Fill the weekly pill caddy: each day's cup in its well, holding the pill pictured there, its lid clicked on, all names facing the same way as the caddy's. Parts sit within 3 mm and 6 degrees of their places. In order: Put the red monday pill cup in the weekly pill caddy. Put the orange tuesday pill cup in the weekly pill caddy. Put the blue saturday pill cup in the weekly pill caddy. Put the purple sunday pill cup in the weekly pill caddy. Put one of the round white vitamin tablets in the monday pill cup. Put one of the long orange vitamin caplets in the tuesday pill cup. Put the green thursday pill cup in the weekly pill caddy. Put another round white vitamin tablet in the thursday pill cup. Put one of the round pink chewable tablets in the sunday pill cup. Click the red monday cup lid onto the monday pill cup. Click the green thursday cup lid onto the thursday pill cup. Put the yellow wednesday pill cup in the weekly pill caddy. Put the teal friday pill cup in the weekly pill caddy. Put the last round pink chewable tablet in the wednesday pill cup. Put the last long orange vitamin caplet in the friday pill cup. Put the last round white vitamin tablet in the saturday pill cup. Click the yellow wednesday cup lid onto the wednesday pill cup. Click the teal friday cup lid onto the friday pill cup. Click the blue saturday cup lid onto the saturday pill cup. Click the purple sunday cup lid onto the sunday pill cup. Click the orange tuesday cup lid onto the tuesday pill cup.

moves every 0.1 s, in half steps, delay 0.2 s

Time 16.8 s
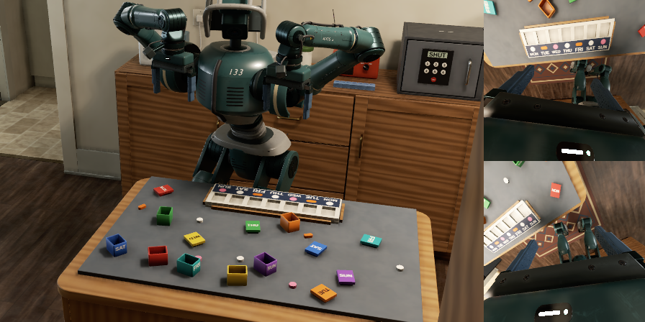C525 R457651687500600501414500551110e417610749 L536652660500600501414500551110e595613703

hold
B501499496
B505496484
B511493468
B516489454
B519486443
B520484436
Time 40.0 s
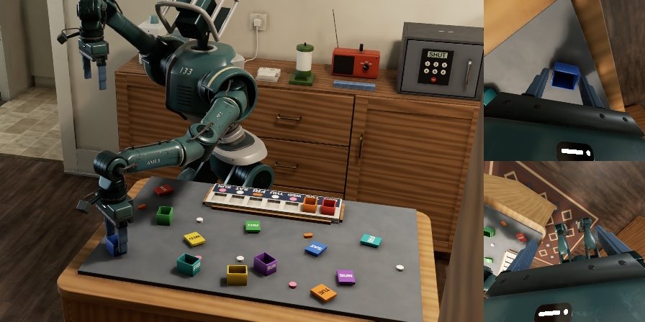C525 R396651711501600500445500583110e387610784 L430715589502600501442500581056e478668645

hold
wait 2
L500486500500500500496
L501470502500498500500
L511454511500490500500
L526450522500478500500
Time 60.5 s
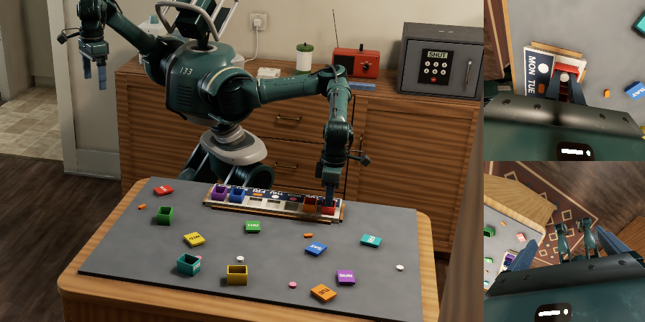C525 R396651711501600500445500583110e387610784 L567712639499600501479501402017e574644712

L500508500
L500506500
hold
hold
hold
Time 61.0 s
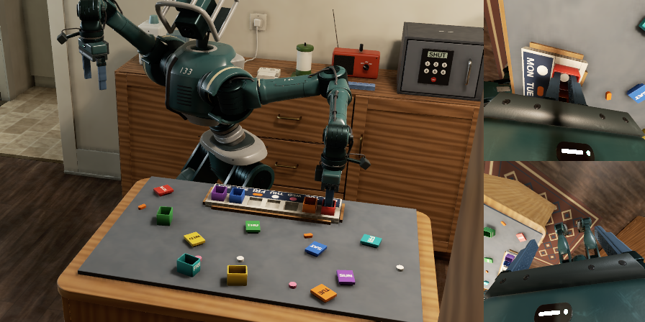C525 R396651711501600500445500583110e387610784 L567714639499600501479501402017e574645712

L500500500500500500504
hold
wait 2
L500500500500500500494
hold
hold
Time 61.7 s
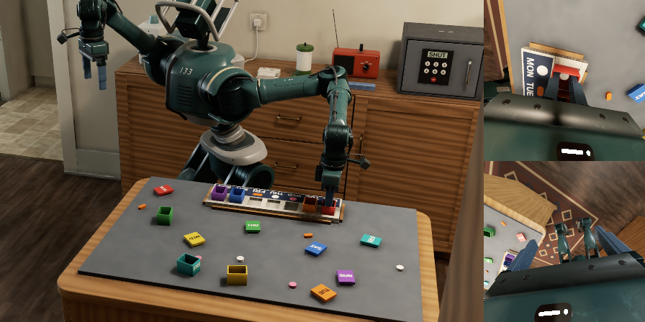C525 R396651711501600500445500583110e387610784 L567714639499600501479501402020e574645712

hold
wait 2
L500486500
L500472500
L500462500e498492501
L498460501502502499500e498492501
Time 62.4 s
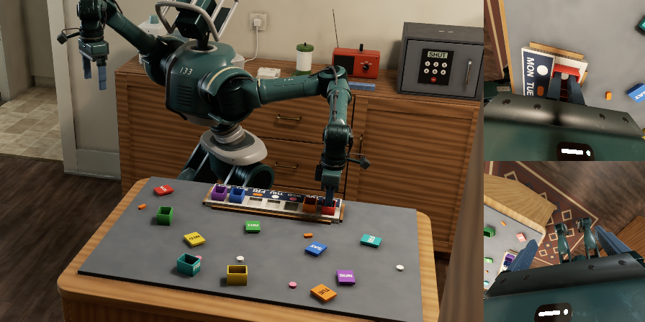C525 R396651711501600500445500583110e387610784 L567712638499600501479501402014e574644712

L486472502500506500500
L470486502500514500510
L444496502500526500500
L418500502500538500500
L398500504500546500500
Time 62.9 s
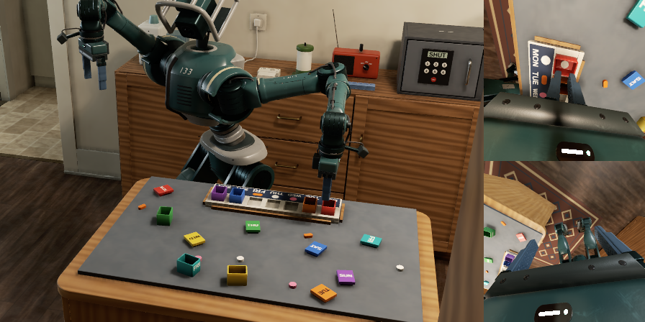C525 R396651711501600500445500583110e387610784 L563704639499600501471501404023e574642712

L387500504500552500500
L384500503500554500500
L382500504501554502500e491512443
L382500504501554502500e488516434
L384500503501554502500e479514424
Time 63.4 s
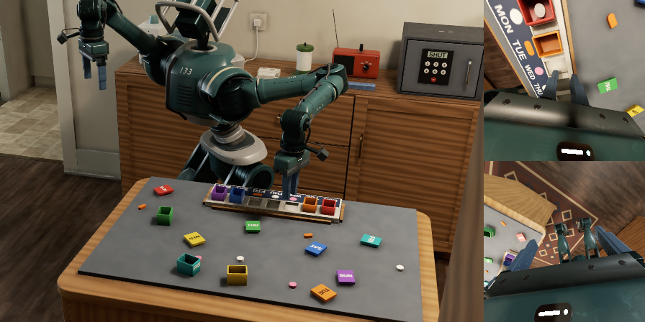C525 R396651711501600500445500583110e387610784 L533704640500600501431501427024e572642702

L384500503501554502500e472514416
L384500503500554500500e465520411
L384500503500554500500
L382500504501554502500
L384500503501552502500
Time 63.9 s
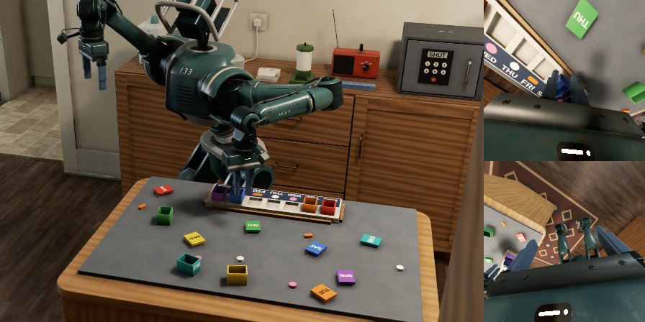C525 R396651711501600500445500583110e387610784 L501704641501600502404501471024e563647678

L384500503500554500500
L382500504500554500500
L382502504501554502500
L384510503499554503500
L384518503498552501500
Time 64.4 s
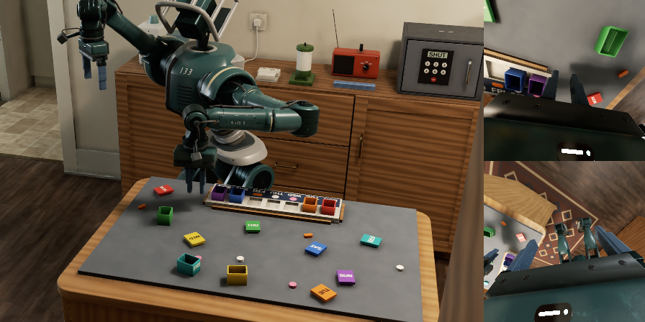C525 R396651711501600500445500583110e387610784 L469704642501600502403501522024e539660653

L393530503500548500500e397538461
L408538504501542502500e412528476
L434534502499532503500
L461526501500518500500
L483514501500508500500
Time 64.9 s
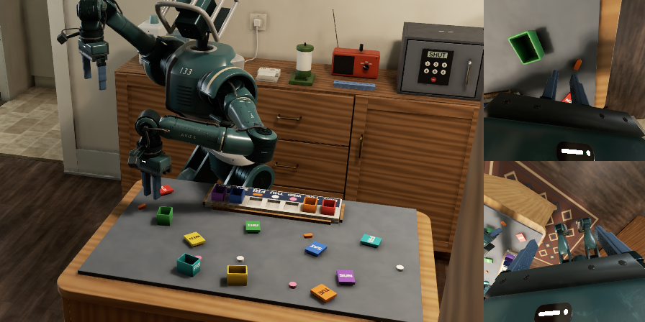C525 R396651711501600500445500583110e387610784 L441711643502600502422500563024e513670644

L496506500
hold
hold
L501510502498500501500
L501522502
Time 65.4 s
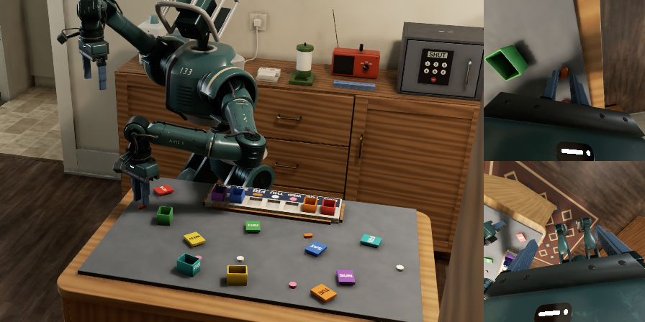C525 R396651711501600500445500583110e387610784 L437714643502600502426500567024e511671643

L501524502
L500518500
L500510500
hold
hold
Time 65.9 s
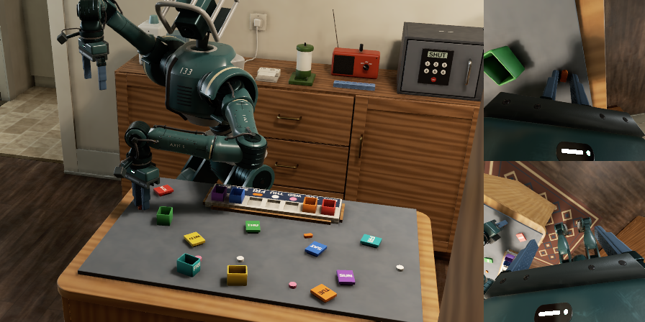C525 R396651711501600500445500583110e387610784 L438719643501600501426500567024e512673644

L500500500500500500485
hold
hold
hold
hold
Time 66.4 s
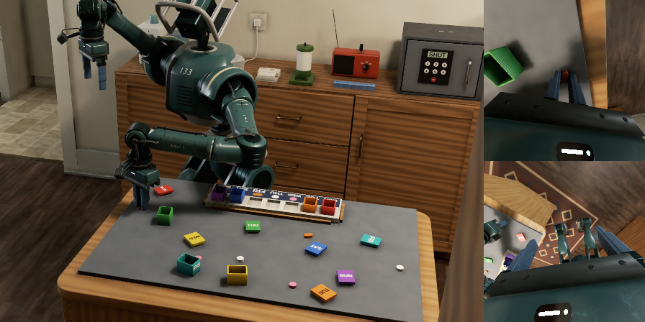C525 R396651711501600500445500583110e387610784 L438719643501600501426500567012e512673644

hold
L513486499500504500500
L532472500500508500500
L558454500500514500500
L582444500500522500500
L603444498500526500500
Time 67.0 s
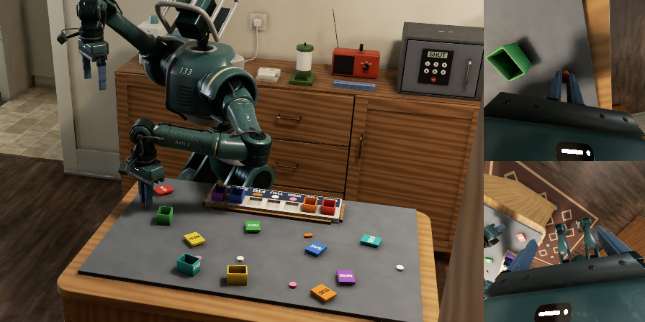C525 R396651711501600500445500583110e387610784 L444713643501600501430500572011e518669645

L614456498500528500500
L617474499500530500500
L617490499502532499500
L617498499501530497500
L618500498499530498500e587460594
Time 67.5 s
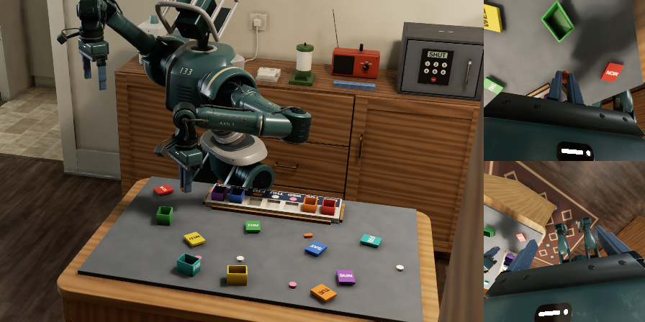C525 R396651711501600500445500583110e387610784 L475703643501600501452500588011e547655659

L616500497500530500500
L616500497500530500500
L618500498500530500500
L618500498499532498500
L618500496499532498500
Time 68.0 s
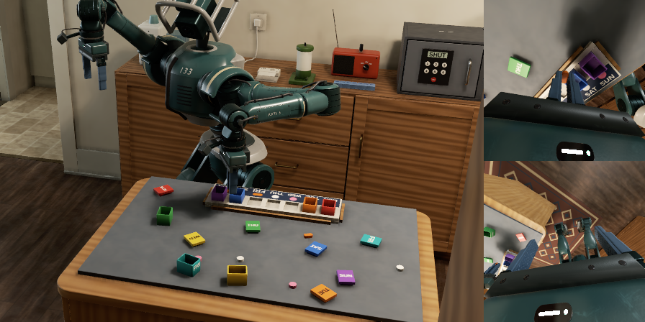C525 R396651711501600500445500583110e387610784 L507703642501600500478500598011e567646686

L616500497501530497500e525506576
L617500499501530497500e521514571
L617500499500530500500
L605504497500528500500
L590510497499524498500
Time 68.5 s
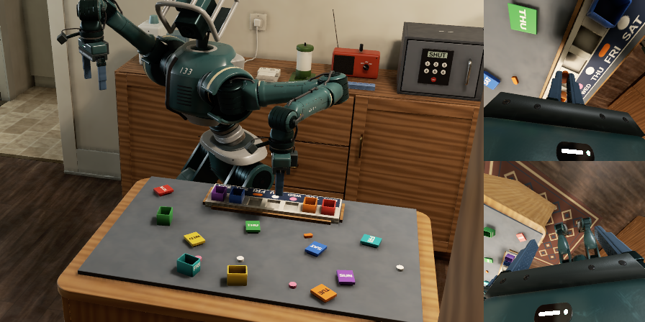C525 R396651711501600500445500583110e387610784 L539703641501600500507499600011e574648708

L565514499501518497500
L541514500499512498500
L519508499499506498500
hold
hold
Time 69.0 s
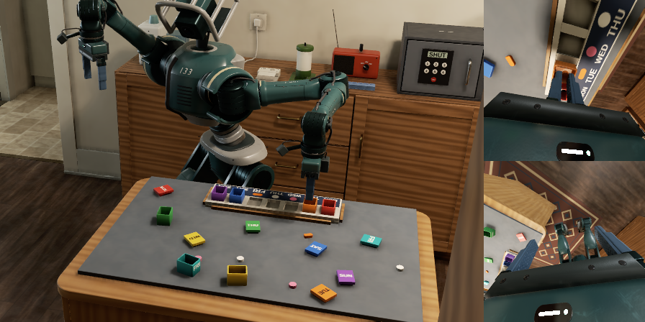C525 R396651711501600500445500583110e387610784 L555706641501600500521499598011e575649713

hold
hold
L500504500
L500508500
L500518500
L500526500
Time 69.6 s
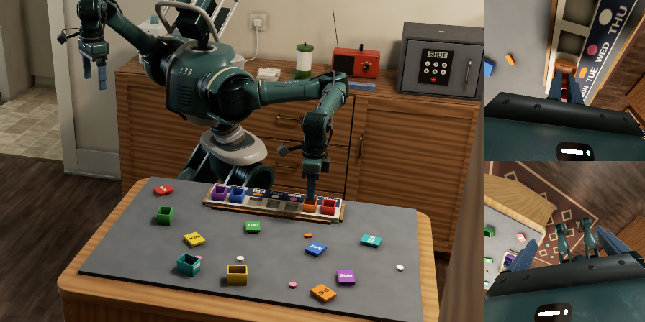C525 R396651711501600500445500583110e387610784 L555707641502600500521499598011e575649713

L500530500
L500530500
L500524500
L499518498
L500510500
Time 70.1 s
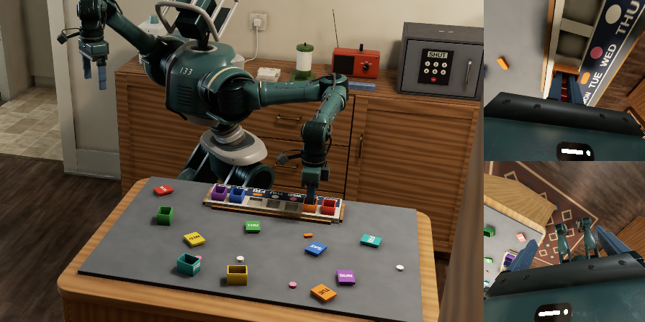C525 R396651711501600500445500583110e387610784 L555714641502600501521499598011e575651713

hold
hold
L500500500500500500505
hold
hold
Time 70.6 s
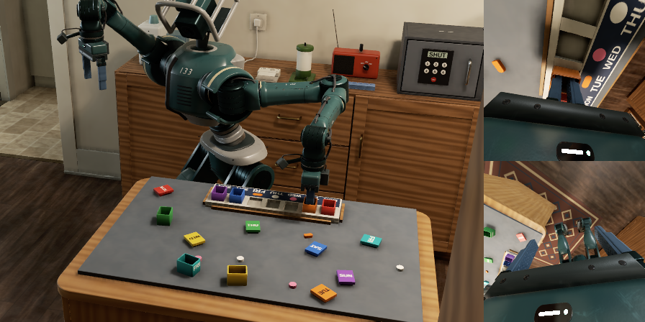C525 R396651711501600500445500583110e387610784 L555716641502600500521499598011e575652712

hold
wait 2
L500486500
L500472500
L500460500
L498454501e499492503
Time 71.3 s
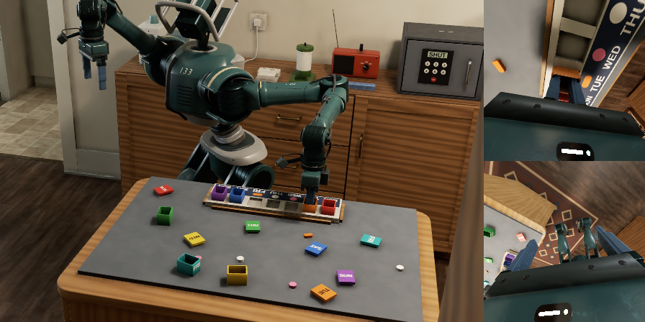C525 R396651711501600500445500583110e387610784 L555714641502600500521499598016e575651713

L487464499
L467480494500500500540
L437492489500498500540
L410498488500496500540
L389500483500496500533
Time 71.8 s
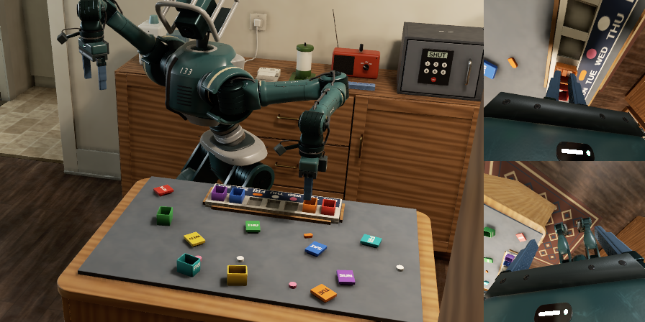C525 R396651711501600500445500583110e387610784 L550705640502600500521499598021e575649710

L377500480501496502500e481500419
L372500480501496502500e475508409
L373500481500496500500e463508401
L373500481500496500500e453510398
L375500481501496502500e445520399
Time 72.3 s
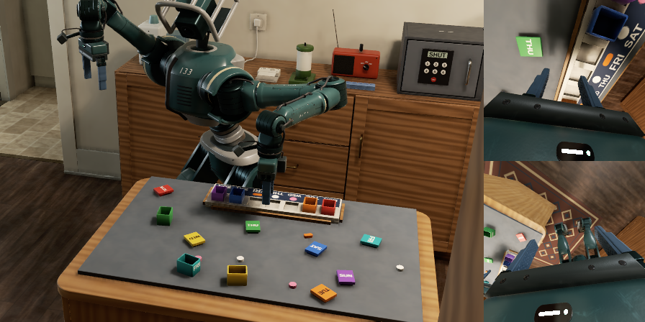C525 R396651711501600500445500583110e387610784 L518705635502600500517499599058e568649687

L372500480499494503500e434528400
L375500481
L370500480500496500500
L375502481500496500500
L385506483501496502500
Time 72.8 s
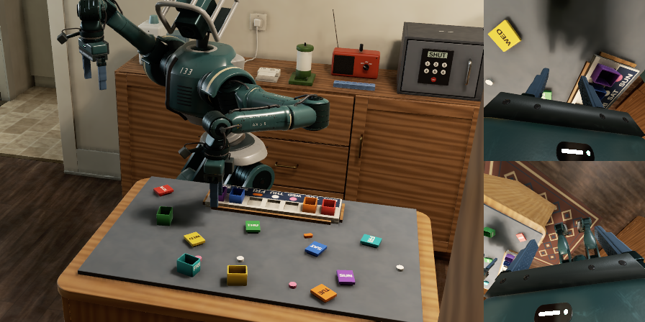C525 R396651711501600500445500583110e387610784 L483705630502600500513499599058e548656659

L401510485501496502500
L428512489
L456512492498498501500
L480508498
hold
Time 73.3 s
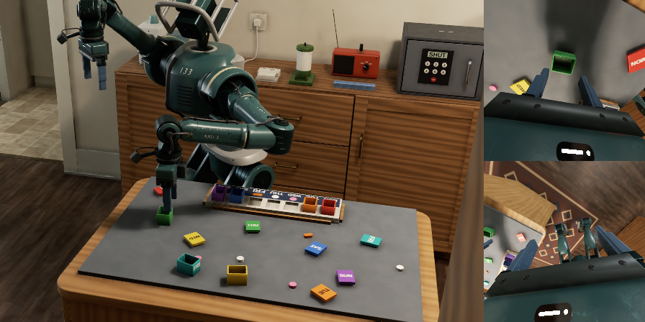C525 R396651711501600500445500583110e387610784 L457707627502600501510499600058e527665647

hold
hold
L503510497
L505520496499500498500
L503526497
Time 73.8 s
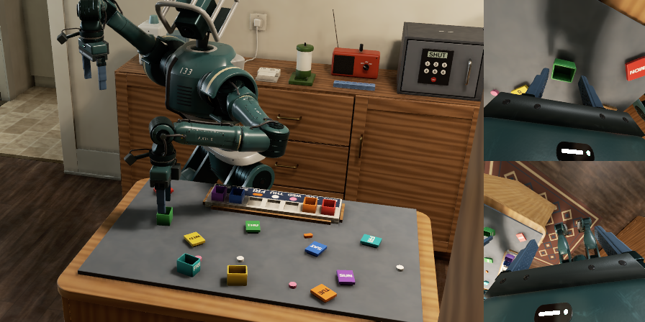C525 R396651711501600500445500583110e387610784 L456709626501600500509500600058e526665647

L500526500
L500522500
L500514500
L500508500
hold
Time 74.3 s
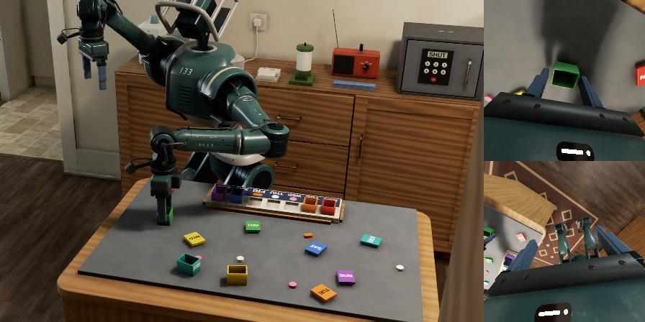C525 R396651711501600500445500583110e387610784 L456715626502600500509500600058e527666647

hold
L500498500498500501484
hold
hold
hold
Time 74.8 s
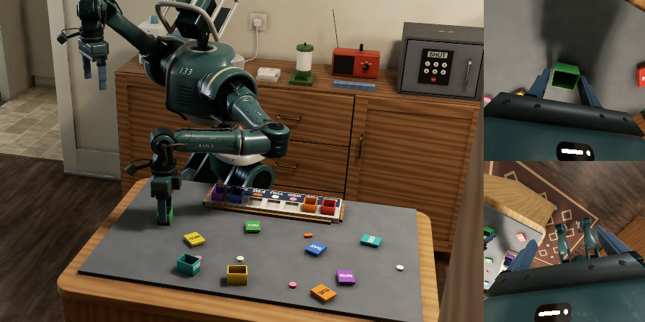C525 R396651711501600500445500583110e387610784 L456715626502600499509501600046e527666647

hold
L500500500500500500496
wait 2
L500488500
L503472501
L512454504
L529444507502502499500
L554444514
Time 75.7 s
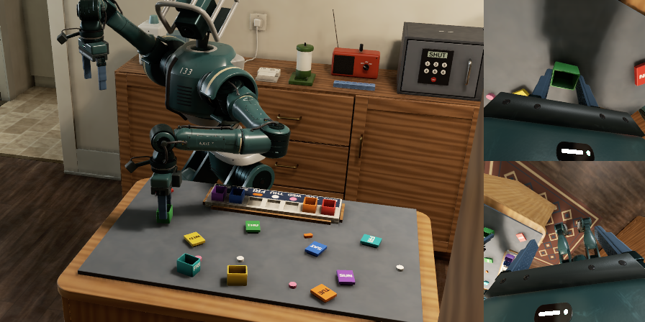C525 R396651711501600500445500583110e387610784 L456711626502600499509501600045e528665647

L576454522500504500500
L596472527500506500500
L608490531e596464568
L608498531502504499500e591470579
L610500530502506499500e587472589
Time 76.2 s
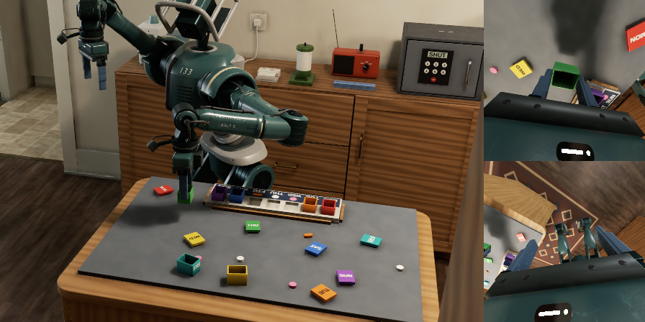C525 R396651711501600500445500583110e387610784 L476699631502600499513500599045e547656659

L611500532500506500500e578476598
L609502533500506500500
L610508530
L607514529502504499500
L598526528502506499500
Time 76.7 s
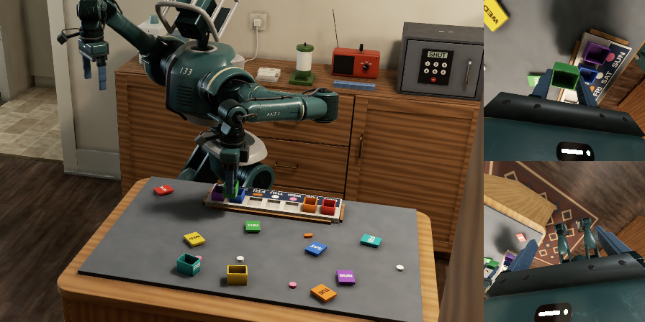C525 R396651711501600500445500583110e387610784 L506700640501600500518500598045e568650686

L585536523e524508579
L563534517499502498500e515512557
L539526510499502498500
L517514504
hold
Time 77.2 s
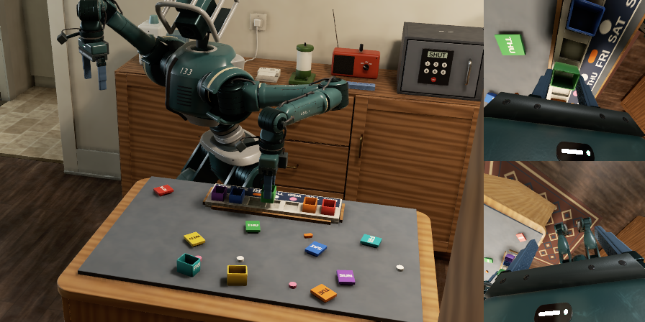C525 R396651711501600500445500583110e387610784 L528707646501600500521499598045e574651705

hold
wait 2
L501500502
L501504502
L501508502
L500510500
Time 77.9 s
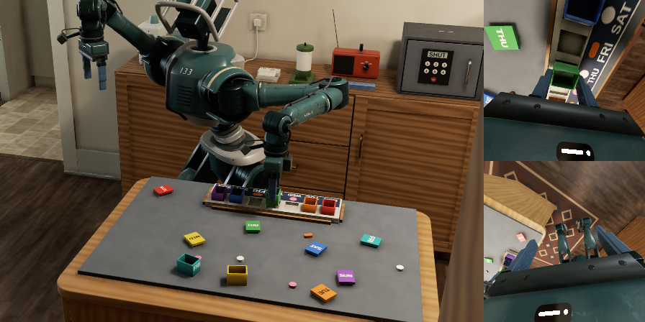C525 R396651711501600500445500583110e387610784 L530709646502600500521499598045e575651706

L500510500
L500510500
L500510500
L500510500
L498508501
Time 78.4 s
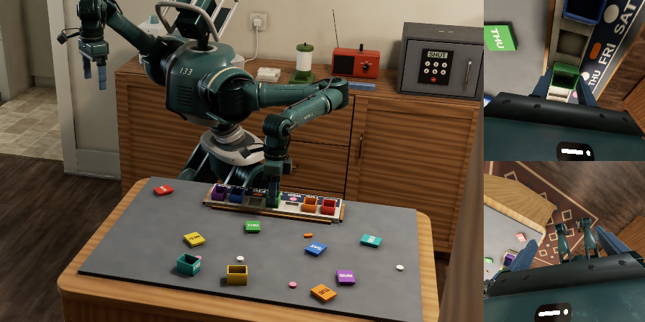C525 R396651711501600500445500583110e387610784 L530712646502600500521499598045e575652706

hold
L500500500
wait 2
L500500500500500500510
L500500500500500500509
hold
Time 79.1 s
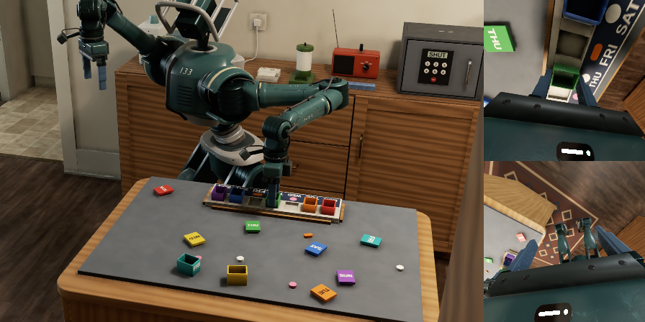C525 R396651711501600500445500583110e387610784 L530713646502600500521499598046e575652706

hold
hold
hold
L500486500
L499470498
L496456486
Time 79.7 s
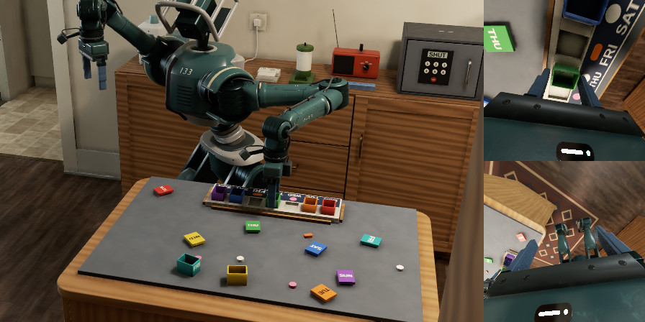C525 R396651711501600500445500583110e387610784 L530711646502600500521499598054e575652706

L490446470500500500476
L479448444e485496439
L471458421e475500415
L467476399e463498401
L461492386e451502393
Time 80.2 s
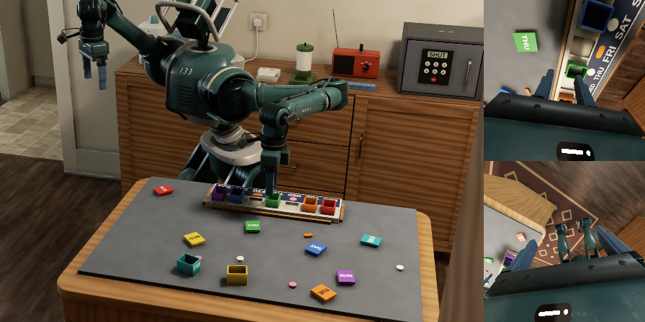C525 R396651711501600500445500583110e387610784 L526699635502600500521499598031e571650694

L459508385e443514396
L460520382498502501500
L461538382
L460548384
L462554392
